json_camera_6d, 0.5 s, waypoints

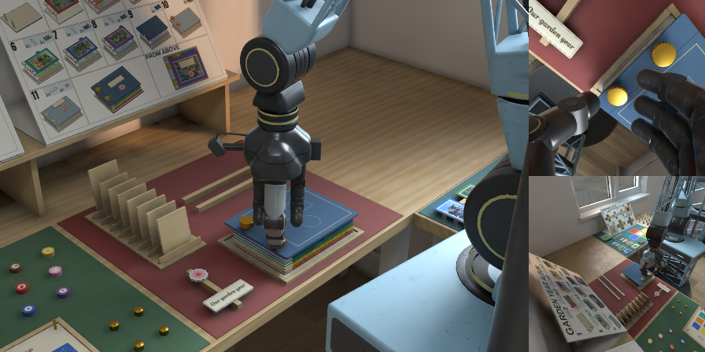R 19 75 1179, 0 86 50, 8 -50 86, 35, tips 0 -30 176, 30 28 178, 0 29 178, -30 28 178. Camera 747, 0 -86 -50
{"arm": {"position": [0.019, 0.075, 1.179], "rotation": [-0.997, -0.040, 0.066, 0.077, -0.503, 0.861], "gripper": 0.035, "thumb": [0.000, -0.030, 0.176], "index": [0.030, 0.028, 0.178], "middle": [0.000, 0.029, 0.178], "ring": [-0.030, 0.028, 0.178]}}

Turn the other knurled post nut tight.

{"arm": {"position": [0.009, 0.070, 1.191], "rotation": [-0.700, 0.360, -0.616, -0.714, -0.351, 0.606], "gripper": 0.035, "thumb": [0.000, -0.030, 0.176], "index": [0.030, 0.028, 0.178], "middle": [0.000, 0.028, 0.178], "ring": [-0.030, 0.029, 0.178]}}
